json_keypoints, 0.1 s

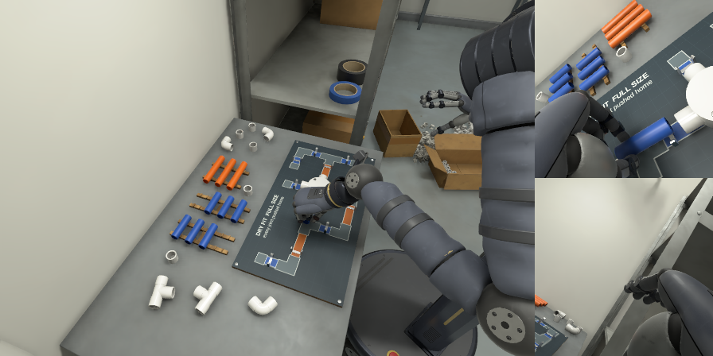R 259 -102 152, 61 61 -50, 36 35 86, 96, tips 15 -12 123, 21 106 124, 4 106 125, -13 107 122, -28 104 102. L 276 353 42, 0 -1 -100, -86 -51 0, 5, tips 15 -34 124, 15 -64 125, 7 -45 62, -10 -43 56, -22 -41 51. Camera -36 718 700, 54 -41 -73, -61 -79 -1
{"right": {"points": [184.9, -174.6, 211.9, 237.9, -122.2, 101.4, 279.3, -81.0, 201.7], "thumb": [15.0, -12.1, 123.1], "index": [21.1, 105.7, 124.2], "middle": [4.0, 106.4, 125.3], "ring": [-12.5, 106.7, 121.6], "little": [-28.1, 104.4, 102.2]}, "left": {"points": [275.9, 354.2, 162.5, 265.7, 346.7, 42.5, 287.2, 359.4, 42.5], "thumb": [15.0, -34.1, 123.5], "index": [15.2, -63.5, 124.6], "middle": [6.8, -44.7, 62.4], "ring": [-10.3, -42.9, 55.8], "little": [-21.9, -41.3, 51.1]}}

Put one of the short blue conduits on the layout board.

{"right": {"points": [184.8, -174.6, 211.9, 238.0, -122.3, 101.4, 279.4, -81.2, 201.7], "thumb": [14.9, -12.0, 123.1], "index": [21.1, 105.6, 124.3], "middle": [3.9, 106.3, 125.3], "ring": [-12.6, 106.7, 121.6], "little": [-28.2, 104.3, 102.2]}, "left": {"points": [276.2, 352.8, 159.4, 268.1, 346.5, 39.4, 285.3, 356.7, 39.4], "thumb": [16.3, -48.9, 118.7], "index": [17.6, -48.8, 119.8], "ring": [-10.6, -43.2, 55.6], "little": [-21.3, -40.5, 51.3]}}
